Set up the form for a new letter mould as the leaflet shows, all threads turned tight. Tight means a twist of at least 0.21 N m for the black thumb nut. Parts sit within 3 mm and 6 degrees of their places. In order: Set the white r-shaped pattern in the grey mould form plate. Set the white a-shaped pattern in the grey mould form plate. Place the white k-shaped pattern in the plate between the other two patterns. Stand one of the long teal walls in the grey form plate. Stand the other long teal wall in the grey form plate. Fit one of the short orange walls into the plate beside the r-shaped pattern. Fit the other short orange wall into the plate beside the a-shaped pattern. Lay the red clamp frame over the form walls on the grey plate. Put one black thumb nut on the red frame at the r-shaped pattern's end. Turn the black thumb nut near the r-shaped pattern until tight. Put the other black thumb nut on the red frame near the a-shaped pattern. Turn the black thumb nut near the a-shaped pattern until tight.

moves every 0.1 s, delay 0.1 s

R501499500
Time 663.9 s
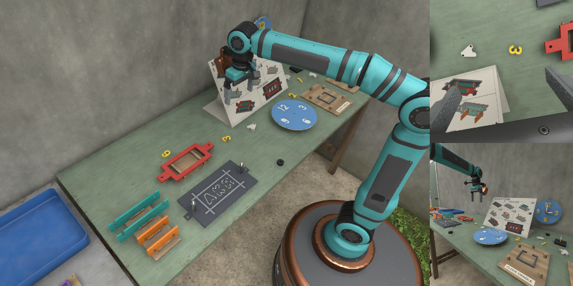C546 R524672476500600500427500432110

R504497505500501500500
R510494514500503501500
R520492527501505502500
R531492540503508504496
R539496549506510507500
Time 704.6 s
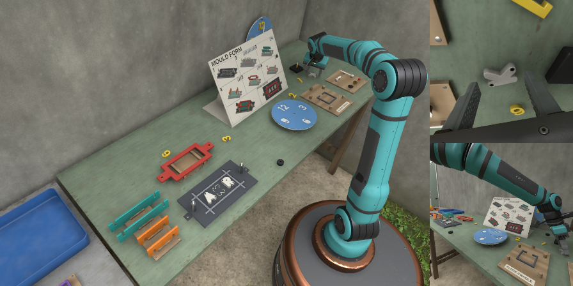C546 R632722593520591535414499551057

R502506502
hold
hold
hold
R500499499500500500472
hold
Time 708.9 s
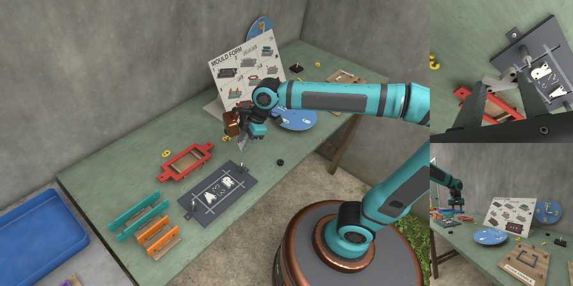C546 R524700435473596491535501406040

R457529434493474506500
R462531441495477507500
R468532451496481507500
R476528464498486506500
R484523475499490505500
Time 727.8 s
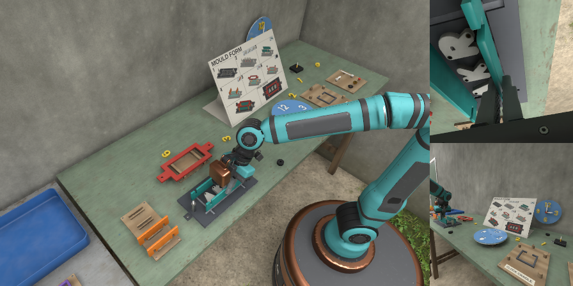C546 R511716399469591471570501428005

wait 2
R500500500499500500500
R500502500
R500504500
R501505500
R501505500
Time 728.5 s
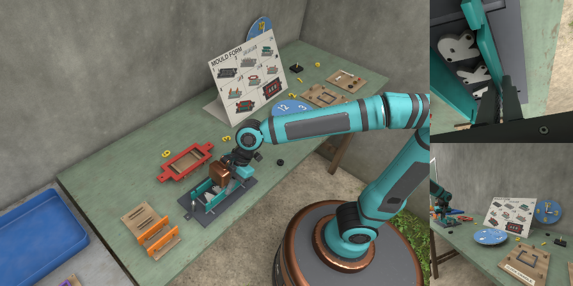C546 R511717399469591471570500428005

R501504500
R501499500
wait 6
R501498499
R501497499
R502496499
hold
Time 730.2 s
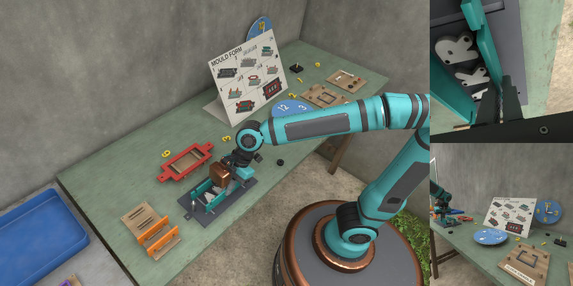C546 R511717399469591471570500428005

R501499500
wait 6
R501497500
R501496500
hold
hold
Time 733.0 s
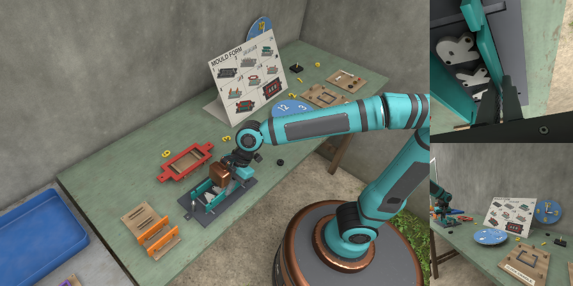C546 R511718399469591471570501428005

R501502500
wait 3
R501499500
R501497500
R500496499500500501500
R500496498499500502500
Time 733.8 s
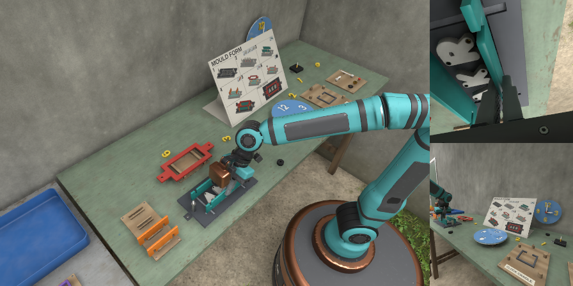C546 R511717399469590470570500428005

R500498498
R501500498
R501502499
R501503499
R501502500
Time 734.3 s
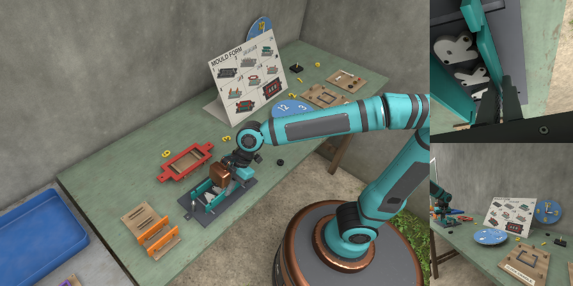C546 R511718399468590470570501428005

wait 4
R501499500
hold
hold
hold
R501499500500500500512
hold
hold
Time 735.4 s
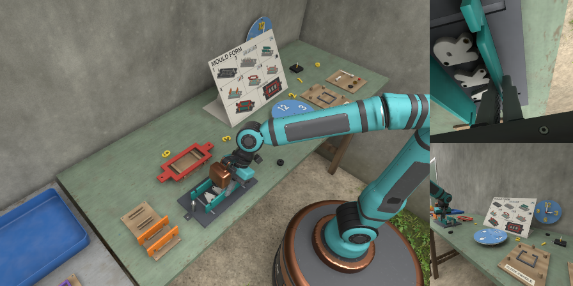C546 R511718399468590469570501428011

hold
R501498499
R501491499
R501482499
R495474496501500500500
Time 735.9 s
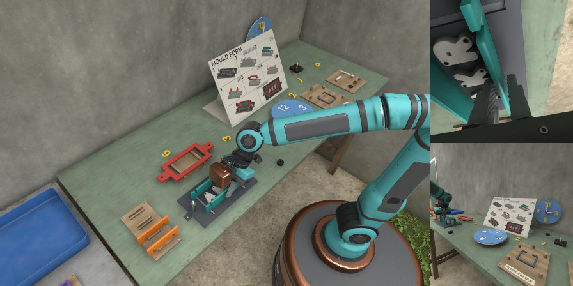C546 R511717399468590469570501428017

R487470492502501501500
R472471486507502502500
R460473481512502503505
R450478475514503505500
R446481472514503506503
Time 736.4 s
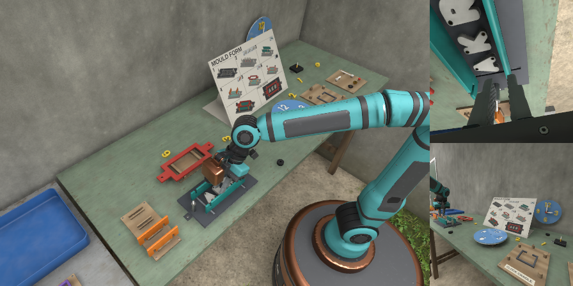C546 R501706394466591479568509428022

R445486470
R445489469
R445495467496499500500
R446499466491498497500
R449504465487497495500
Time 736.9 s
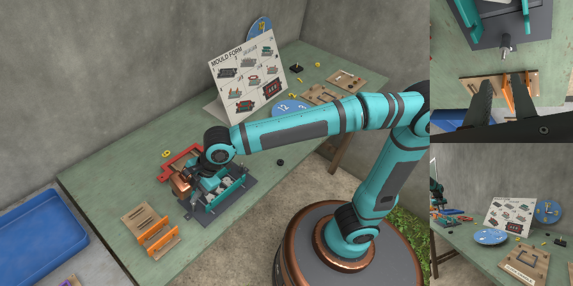C546 R479701382462592488566518427025

R452508467487497494500
R462510472489497496500
R472510479493498498500
R483508487
R491505492
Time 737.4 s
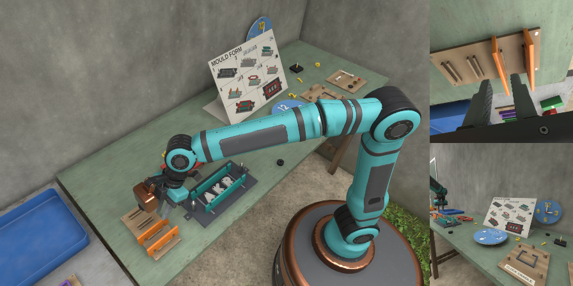C546 R459705369469591472570502428025

hold
R499499499500500500500
hold
R501499500
hold
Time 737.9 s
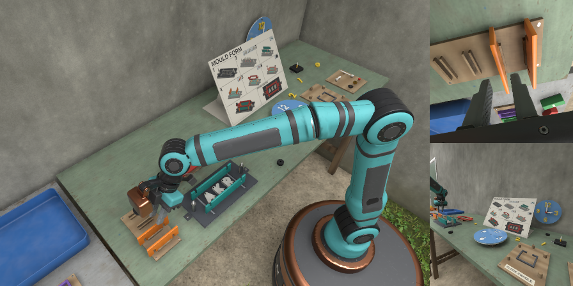C546 R457707367469591471570501429025

hold
hold
R499504499
R497510497
R495518494
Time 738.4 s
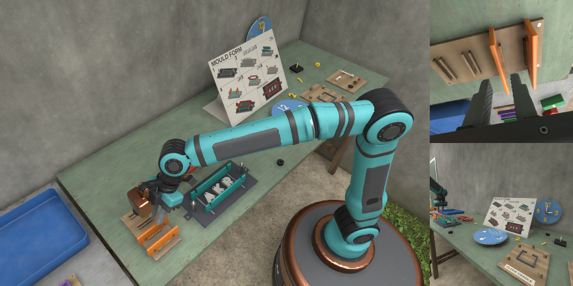C546 R456708367469591471570501429025

R494522492
R495521492
R495518494
R497512496
R498508497
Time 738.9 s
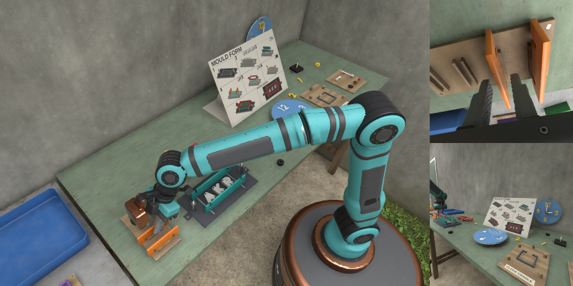C546 R453717364469591471570501429025

hold
hold
hold
R501498500500500500475
hold
hold
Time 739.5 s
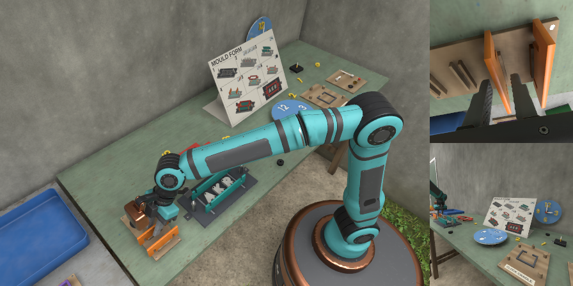C546 R453718364470591471570501429017

hold
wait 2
R502490500500501500500
R504480502500502500500
R508469506501507499500
R515463512502514498500
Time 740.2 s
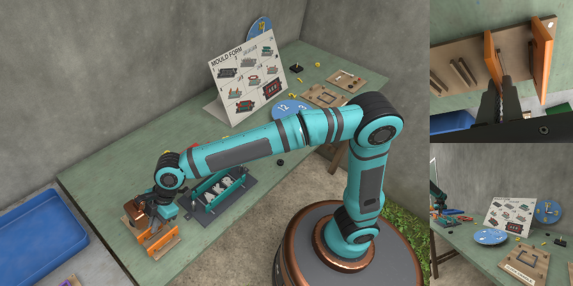C546 R453716364469591471569501428005

R526457523504523499500
R537453534506531501500
R548457543504536503500
R555465548500539503500
R559477551494540502500
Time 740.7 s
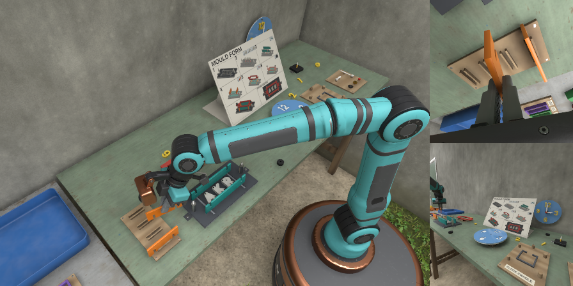C546 R467697376461592489536504407005

R561486551491540500500
R563495552490540498500
R564501551491540497500
R564508552496540496500
R564512552501540495500
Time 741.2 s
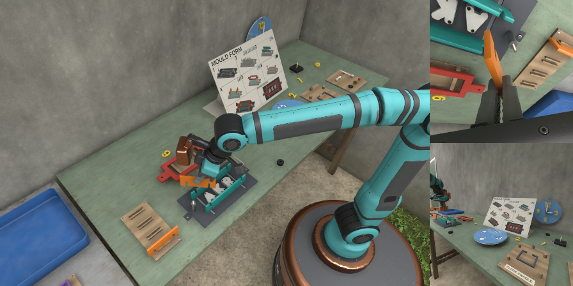C546 R490693396459591500483493402005

R561518552507538496500
R556521548509535498500
R545521539508527500500
R532520527506519501500
R518516515503510501500
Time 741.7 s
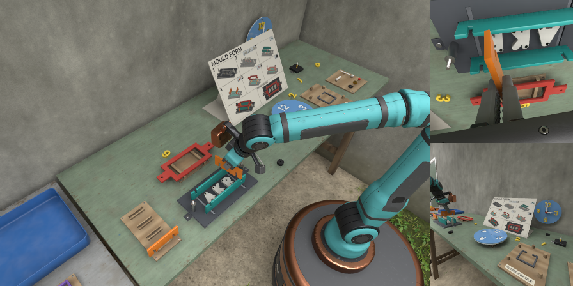C546 R514700417468592525435499424005

R508512506
hold
R502502500
hold
hold
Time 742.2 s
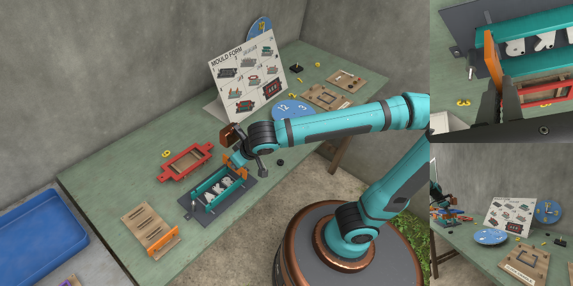C546 R518705421470591530429500430005

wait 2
R501501500500501500500
R501503500
R501505500
R501505500
R501505500
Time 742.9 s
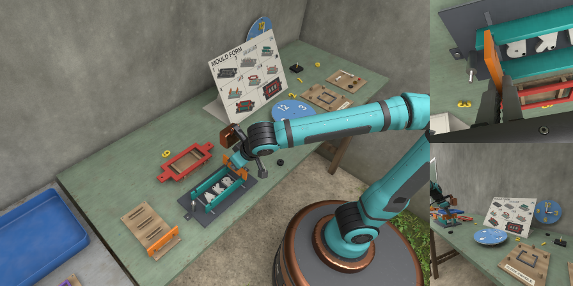C546 R519707421471591530428500430005

R500505500
R500506500
R501506499
R501506499
R501505499
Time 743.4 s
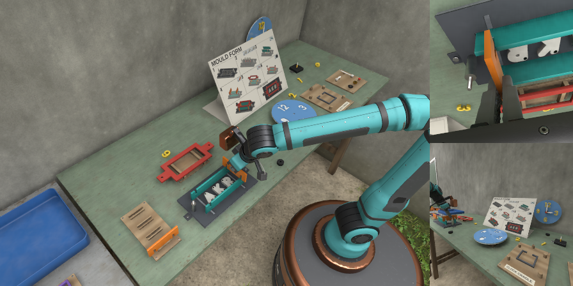C546 R518710421471591530428500430005

R501505500
R501506500
R501506500
R501506500
R501505500
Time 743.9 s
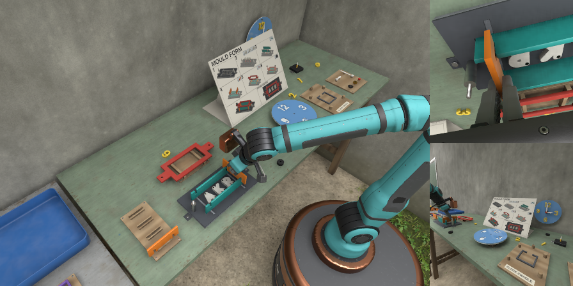C546 R518713421471591530428500430005

R501505500
R501505500
R501506499
R501506499
R501506499
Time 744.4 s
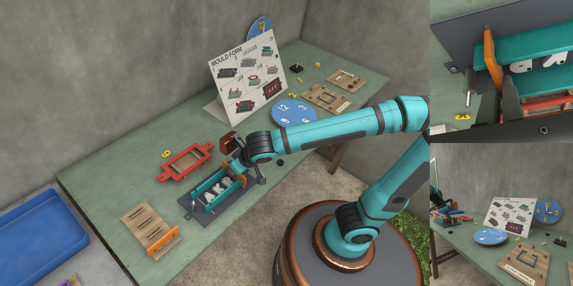C546 R518715421471591530428500430005

R501506500
R501505500
R501503500
hold
hold
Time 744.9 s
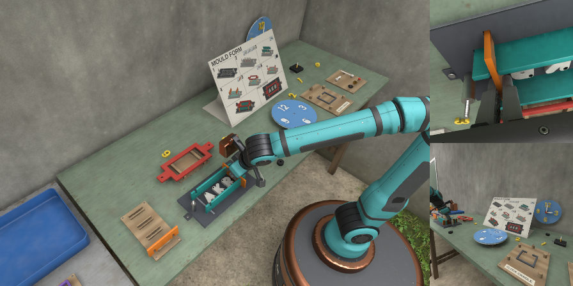C546 R518718421471591530428500430005

R501500500501500500512
R501499500
hold
hold
R501493500
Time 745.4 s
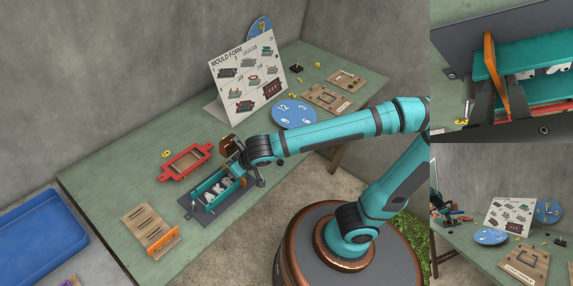C546 R518718421471590531428501430017

R501484500
R497476495499497500500
R491472487498491499500
R480472475496483498500
R469475462493474498500
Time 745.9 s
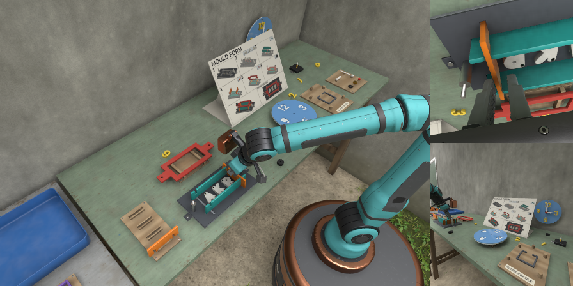C546 R517711418470591528432500426017

R461478453492467500504
R457482449493463502500
R456485448496461504503
R456488448501461504500
R456492449506461503500
